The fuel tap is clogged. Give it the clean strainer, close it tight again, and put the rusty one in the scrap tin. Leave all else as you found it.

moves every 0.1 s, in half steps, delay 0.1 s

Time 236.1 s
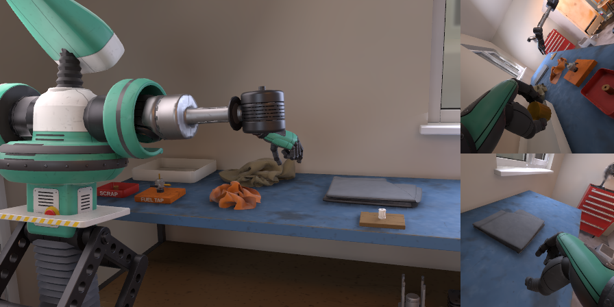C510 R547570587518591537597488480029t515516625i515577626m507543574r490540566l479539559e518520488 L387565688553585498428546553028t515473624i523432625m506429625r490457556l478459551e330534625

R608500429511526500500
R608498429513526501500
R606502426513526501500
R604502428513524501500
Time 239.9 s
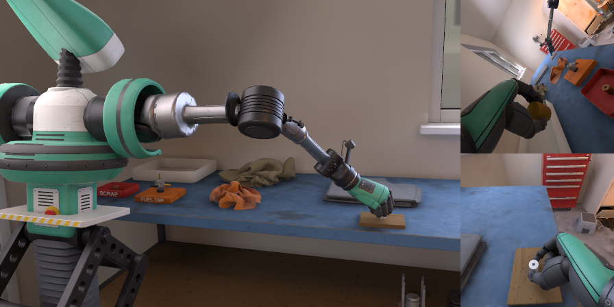C510 R606600546536582544578500437007t515530624i516561626m507543574r490540566l479539559e518521486 L387565688553585498428546553028t515473624i523432625m506429625r490457556l478459551e330534625

Rt500503499i500495499
Rt500507498i501489497m500500498r500501498l500501498
Rt501512496i503484494m500500497r500500497l501500497
R500496500t501513496m500500497l501501497
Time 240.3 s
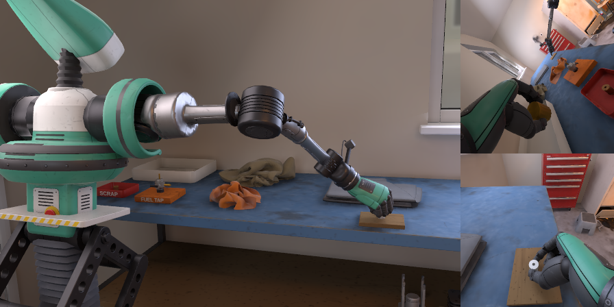C510 R606600546536582544578500437005t515532624i516559626m507543573r490540565l478539558e518521486 L387565688553585498428546553028t515473624i523432625m506429625r490457556l478459551e330534625

R499492499t501514496i502486495m500500497r500500497l501501497
R499484499m500500497r500500497
R500476500t502515496m500500497r500500497l500500498
R500474500m500500497r500500497l500500498
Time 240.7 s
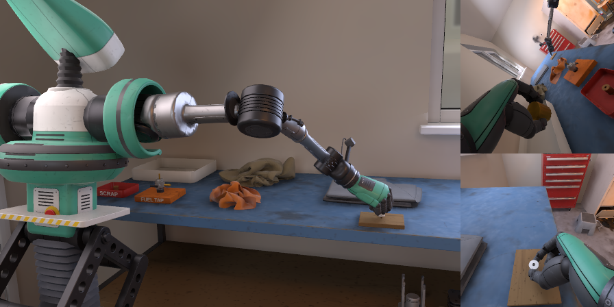C510 R606598546537582545578500437004t515532624i516559625m507544569r490540561l479540555e517520485 L387565688553585498428546553028t515473624i523432625m506429625r490457556l478459551e330534625

R499476499
R500484500m500500497r500501497l500501498
R500492500
Rm500500497l500501498
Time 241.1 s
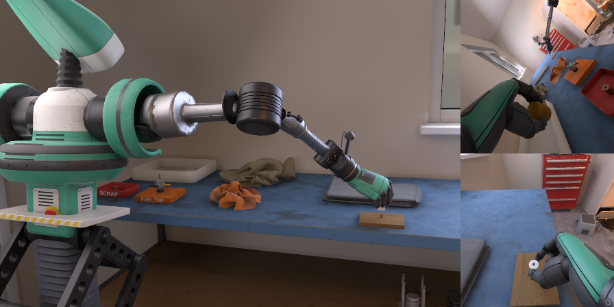C510 R606593546536582545578500437004t515532624i516559625m507544566r491540558l479541552e517519484 L387565688553585498428546553028t515473624i523432625m506429625r490457556l478459551e330534625

Rm500501498r499501499
hold
R497492500
R492480503500498500500r500502499l500501500
R483458509497496500500
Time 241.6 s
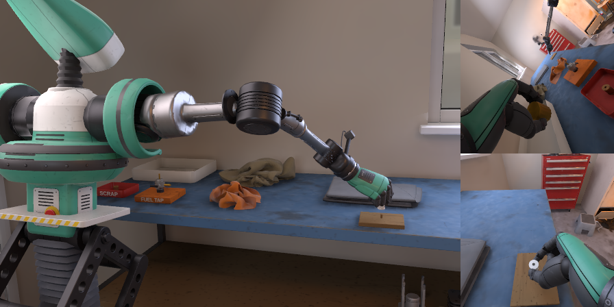C510 R605593546536582544578500437004t515532624i516559625m507545563r490541557l478541551e516519483 L387565688553585498428546553028t515473624i523432625m506429625r490457556l478459551e330534625

R472436515496492502500e487486476
R458422524494488500500
R444422535493482502500
R432438549490478502500
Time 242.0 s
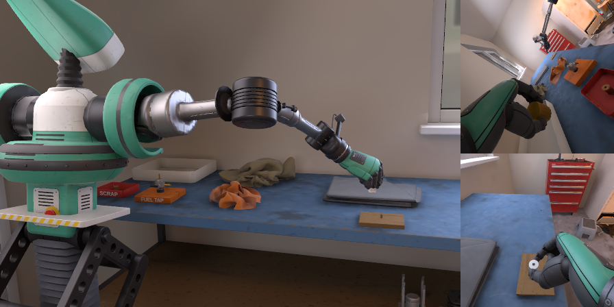C510 R598579550533583544582498442004t515532624i516559625m507545563r490543556l478542551e514516479 L387565688553585498428546553028t515473624i523432625m506429625r490457556l478459551e330534625

R421460563490474502500
R414480573490472502500
R409492579489470503500
R404498578489468503500
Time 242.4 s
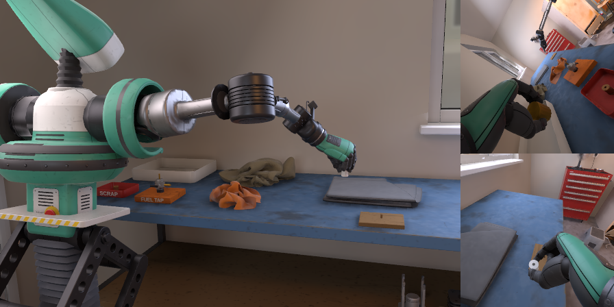C510 R581572563524587543591496458004t515532624i516559625m507545563r490543556l478542551e512513477 L387565688553585498428546553028t515473624i523432625m506429625r490457556l478459551e330534625

R402498578492466503500
R400498573493466504500
R399498572493466504500
R399498569494466503500
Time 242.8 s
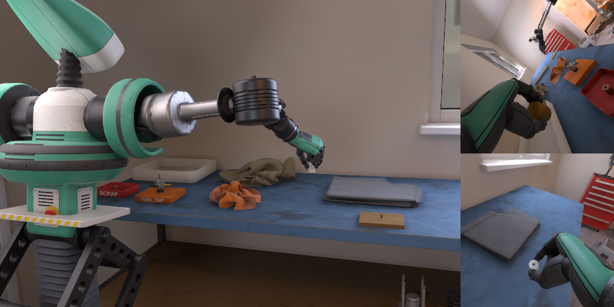C510 R560572579511590541598496481004t515532624i516559625m507545563r490543556l478542551e515515481 L387565688553585498428546553028t515473624i523432625m506429625r490457556l478459551e330534625

R397498568494466503500
R396500566496466504500
R393500564499466504500
R393500561499466504500
